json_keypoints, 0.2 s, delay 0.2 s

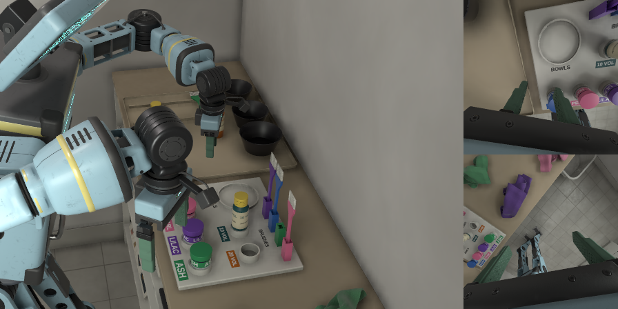R 340 -439 441, 0 0 -100, -42 -91 0, 110. L 447 242 154, 0 0 -100, -17 -98 0, 47. Base. Camera 369 -1248 1194, 7 81 -58, 100 -6 4
{"right": {"points": [340.5, -438.6, 561.0, 367.8, -379.7, 441.0, 313.0, -497.6, 441.0]}, "left": {"points": [446.9, 241.8, 274.0, 441.1, 208.9, 154.0, 452.8, 274.9, 154.0]}, "base": [0.0, 0.0, 0.000]}

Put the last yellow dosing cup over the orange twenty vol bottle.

{"right": {"points": [340.5, -438.6, 560.9, 367.8, -379.8, 440.8, 313.0, -497.6, 441.0]}, "left": {"points": [410.9, 337.8, 258.4, 397.3, 307.0, 138.5, 424.3, 368.3, 138.4]}}
